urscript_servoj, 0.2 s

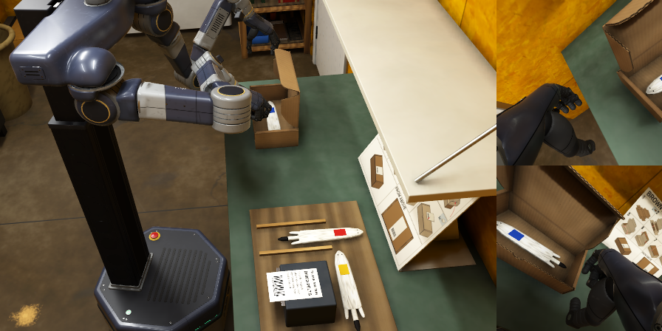R joints -3 86 -103 104 46 -85 104, 380 97 944, 0 1 -100, 98 18 0, 29, tips 16 17 107, 16 77 107, 6 44 74, -10 40 66, -21 39 59. L joints 62 30 -10 107 28 -109 -26, 371 472 972, -8 -2 -100, -98 -17 9, 66, tips 15 -6 125, 21 -87 126, 4 -87 126, -13 -87 121, -28 -90 109. Torso joints 606. Base. Camera 574 -1123 1870, -13 73 -67, 99 13 -5
servoj([-0.0510, 1.5017, -1.8029, 1.8237, 0.7952, -1.4870, 1.8186]) # right
rq_move(179) # right
set_thumb([0.016, 0.017, 0.107]) # right
set_index([0.016, 0.077, 0.107]) # right
set_middle([0.006, 0.044, 0.074]) # right
set_ring([-0.010, 0.040, 0.066]) # right
set_little([-0.021, 0.039, 0.059]) # right
servoj([1.0790, 0.5294, -0.1766, 1.8685, 0.4860, -1.9060, -0.4618]) # left
rq_move(81) # left
set_thumb([0.015, -0.006, 0.125]) # left
set_index([0.021, -0.087, 0.126]) # left
set_middle([0.004, -0.087, 0.126]) # left
set_ring([-0.013, -0.087, 0.121]) # left
set_little([-0.028, -0.090, 0.109]) # left
set_torso([0.606])
set_base([0.000, 0.000, 0.0000])

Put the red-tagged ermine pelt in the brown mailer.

servoj([0.1050, 1.5051, -1.8283, 1.9162, 0.7781, -1.4804, 1.8196]) # right
rq_move(178) # right
set_thumb([0.015, 0.016, 0.107]) # right
set_index([0.016, 0.078, 0.108]) # right
servoj([1.0803, 0.5236, -0.1773, 1.8670, 0.4839, -1.8995, -0.4663]) # left
rq_move(80) # left
set_ring([-0.012, -0.087, 0.121]) # left
set_little([-0.027, -0.090, 0.109]) # left
set_torso([0.608])
set_base([0.000, 0.000, 0.0004])
